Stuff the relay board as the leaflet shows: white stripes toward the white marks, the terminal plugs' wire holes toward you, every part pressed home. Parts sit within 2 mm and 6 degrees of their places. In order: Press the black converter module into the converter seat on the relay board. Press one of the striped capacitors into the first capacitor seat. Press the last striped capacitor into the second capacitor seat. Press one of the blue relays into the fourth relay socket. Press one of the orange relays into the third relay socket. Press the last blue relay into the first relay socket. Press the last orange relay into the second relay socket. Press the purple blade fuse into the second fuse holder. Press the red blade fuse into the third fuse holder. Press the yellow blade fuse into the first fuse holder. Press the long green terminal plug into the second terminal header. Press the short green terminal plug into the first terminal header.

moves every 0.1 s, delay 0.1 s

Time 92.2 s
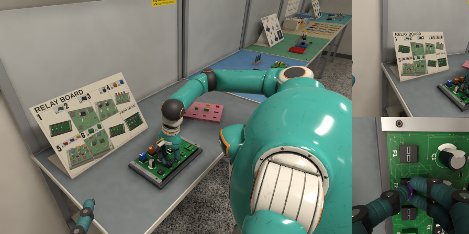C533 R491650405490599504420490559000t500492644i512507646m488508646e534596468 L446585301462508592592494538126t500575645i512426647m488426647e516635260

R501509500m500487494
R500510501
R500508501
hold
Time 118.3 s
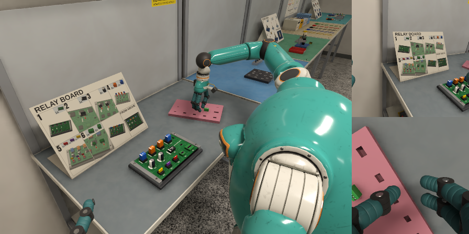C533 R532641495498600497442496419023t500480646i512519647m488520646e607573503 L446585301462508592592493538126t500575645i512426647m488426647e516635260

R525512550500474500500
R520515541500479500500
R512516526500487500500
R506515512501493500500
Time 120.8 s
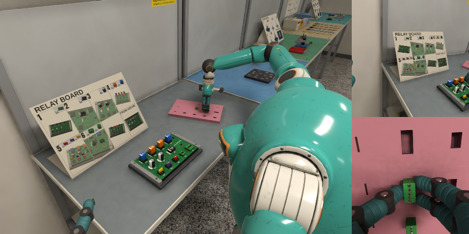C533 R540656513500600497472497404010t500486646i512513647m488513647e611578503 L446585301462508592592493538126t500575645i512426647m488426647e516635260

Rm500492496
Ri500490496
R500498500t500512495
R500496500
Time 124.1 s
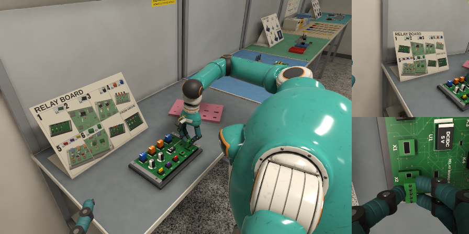C533 R513646431498600502424497565009t500487646i512513647m488513647e557589491 L446585301462508592592494538126t500575645i512426647m488426647e516635260

hold
hold
R500501500500500501500
R500503500500500502500
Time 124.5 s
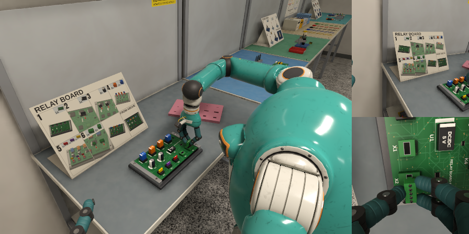C533 R513646430497600502424497565009t500487646i512513647m488513647e557589491 L446585301462508592592494538126t500575645i512426647m488426647e516635260

R501504501
R501504501
R500504500
R500504500
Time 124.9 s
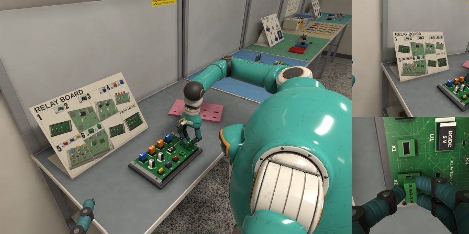C533 R513647431496600502424495565009t500487646i512513647m488513647e558590491 L446585301462508592592494538126t500575645i512426647m488426647e516635260

R500504500
R500505501
R500505501
hold
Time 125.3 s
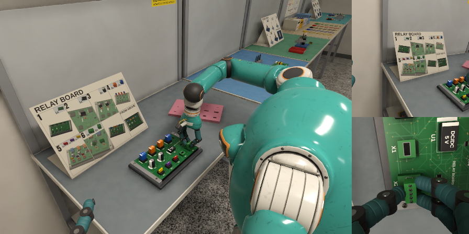C533 R513649431496600502424496565009t500487646i512513647m488513646e558591491 L446585301462508592592494538126t500575645i512426647m488426647e516635260

hold
hold
Rt500517492i500486494m500487495
Rt500523488i500481492m500483493
R500505500m500482493
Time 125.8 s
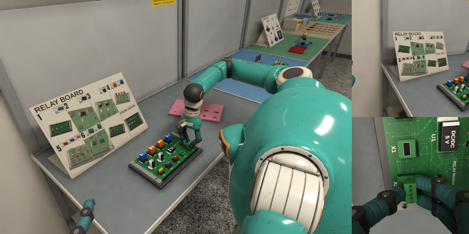C533 R513649431496600502424496565008t500488645i512513647m488513646e558591491 L446585301462508592592493538126t500575645i512426647m488426647e516635260

R500508500m500482492
R500510501i500481491
R500510501
R500508500
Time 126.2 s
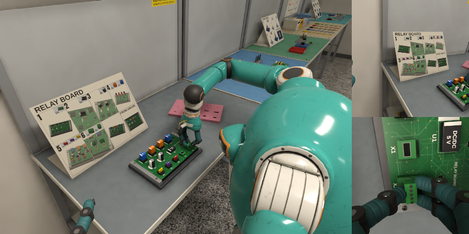C533 R513650431496600502424495565008t500488645i512512646m488513646e558592491 L446585301462508592592493538126t500575645i512426647m488426647e516635260

hold
hold
R500503501
R500500501t500517492i500486495m500487495
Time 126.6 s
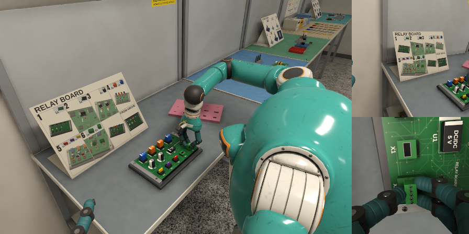C533 R513650431496600502424495565008t500488645i512513646m488513646e558592491 L446585301462508592592493538126t500575645i512426647m488426647e516635260

Rt500506498i500495499m500495499
Rt500499500i500501500m500501500
Rt500498500i500502500m500502500
R500501500t500498499i500503499m500503499
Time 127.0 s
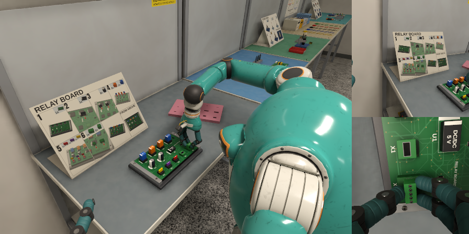C533 R513650431496600502424495565012t500485646i512514647m488515647e558592491 L446585301462508592592494538126t500575645i512426647m488426647e516635260

hold
Ri500501500m500501500
Rm500499500
R500499500
R500492500m500499500
R500484501500499500500t500498500i500502500m500502500e499487502
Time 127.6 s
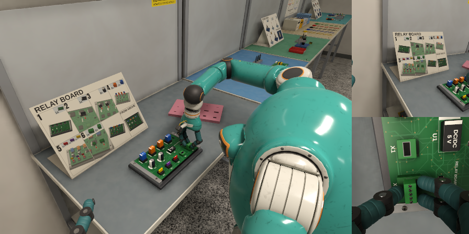C533 R513650431496600502424496565014t500484645i512516646m488515646e558591491 L446585301462508592592494538126t500575645i512426647m488426647e516635260

R501480509500495500500t500497500
R503479520500488499500t500497501
R506481536500476499500m500502501
R508486551500466498500i500501500
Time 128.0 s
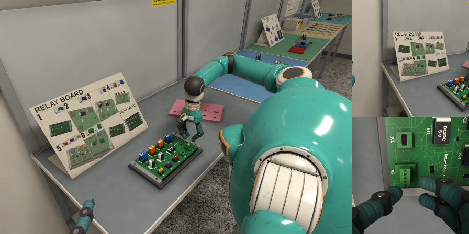C533 R514641437496600502416496554019t500481645i512518646m488517646e565583496 L446585301462508592592494538126t500575645i512426647m488426647e516635260

R510491558500462498500
R510494560500460499500
R510497560500460499500
R510498559500460499500
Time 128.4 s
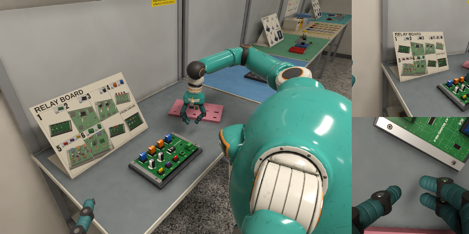C533 R518637462497600500400497500020t500481646i512518646m488519647e586578503 L446585301462508592592494538126t500575645i512426647m488426647e516635260

R510501558500460500500
R510503558500460500500
R509505558500460500500
R509507558500460500500
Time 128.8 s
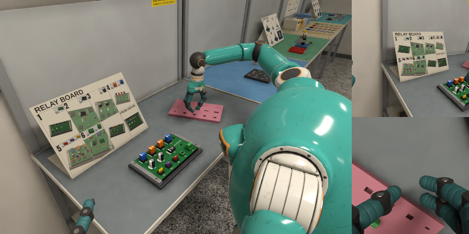C533 R522637488497600498417497444020t500481646i512518646m488519647e598576504 L446585301462508592592494538126t500575645i512426647m488426647e516635260

R510510558500461500500e510499500
R509515553500464500500e505502500
R508519544500469500500
R505520527500480500500
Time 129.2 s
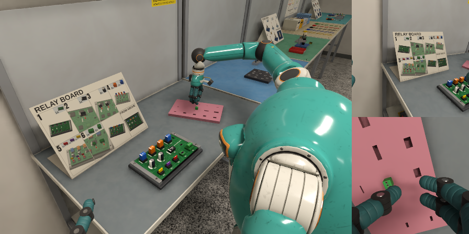C533 R526643512499600497459496409020t500481646i512518646m488519647e601578504 L446585301462508592592494538126t500575645i512426647m488426647e516635260

R502517512501490501500
R500511504
hold
hold
